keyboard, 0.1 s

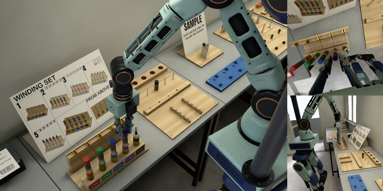R -61 875 714, -1 100 -1, 73 1 69, 26. Base. Camera 1049, 1 70 72, 100 -1 0

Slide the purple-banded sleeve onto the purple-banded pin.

> z10
